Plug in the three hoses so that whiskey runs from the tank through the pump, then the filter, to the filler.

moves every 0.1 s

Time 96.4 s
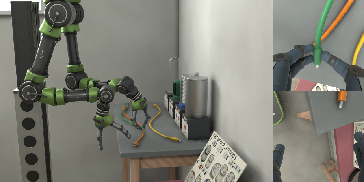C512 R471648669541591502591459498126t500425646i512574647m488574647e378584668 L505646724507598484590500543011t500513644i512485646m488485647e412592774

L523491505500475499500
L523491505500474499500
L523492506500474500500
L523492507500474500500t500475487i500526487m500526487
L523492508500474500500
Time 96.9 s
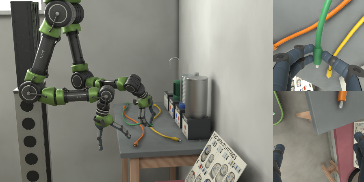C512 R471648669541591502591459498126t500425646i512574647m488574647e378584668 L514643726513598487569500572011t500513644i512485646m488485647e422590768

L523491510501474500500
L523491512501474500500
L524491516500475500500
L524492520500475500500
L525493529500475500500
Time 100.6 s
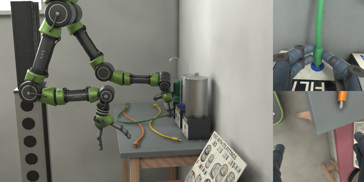C512 R471648669541591502591459498126t500425646i512574647m488574647e378584668 L548648786518598500496501600011t500513644i512485646m488486647e453580774

L512499501
L514499501i500526486m500526486
L513500501
L513499501
Lt500473484i500523489m500523489
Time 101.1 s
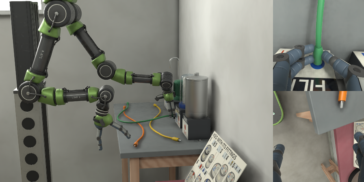C512 R471648669541591502591459498126t500425646i512574647m488574647e378584668 L550648786517598500496500600011t500513644i512485646m488486646e457578774

L512499501
hold
L506499500
L502499500
L499499500
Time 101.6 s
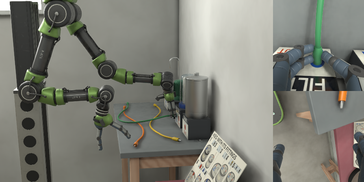C512 R471648669541591502591459498126t500425646i512574647m488574647e378584668 L551648786518598500496501600011t500512643i512484646m488485646e457577774

L497499499
L496499499
hold
hold
hold
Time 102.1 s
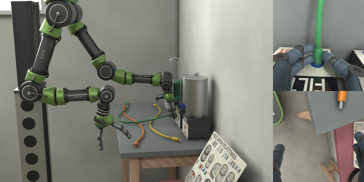C512 R472648670541591502591459498126t500425646i512574647m488574647e378584668 L551648786519598500496501600011t500512643i512485646m488485646e455579774

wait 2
L498499499t500486493i500513495m500513495
L499499500t500501500i500501500m500501500
Lt500501500i500499500m500499500
L499499500t500502500i500497500m500497500
Lt500502500i500496500m500496500
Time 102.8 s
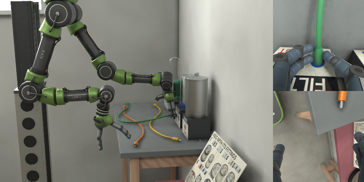C512 R471648669541591502591459498126t500425646i512574647m488574647e378584668 L550648786519598500496501600015t500515644i512483647m488484647e456578774

L499498500t500507501i500494500m500493500
L496492500t500508501
L492484497500501500500
L485479485500504500500
L478477470500508500500
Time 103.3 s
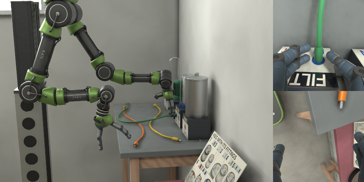C512 R472648670541591502591459498126t500425646i512574647m488574647e378584668 L549644785519598500497501600030t500523645i512477647m488477647e453580774

L473480454500512500500
L472483442500516500500
L476488435500518500500t500501501
L481491431500519501500
L489495429500519501500
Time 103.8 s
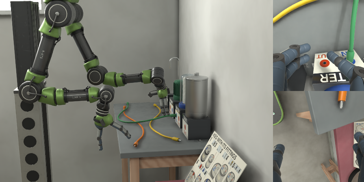C512 R471648669541591502591459498126t500425646i512574647m488574647e378584668 L539638762518598497518500598031t500525646i512477647m488476647e443585768

L496497428500519501500
L502499428499519500500
L504500428499519500500
L505501427499518500500
L506501428500518500500
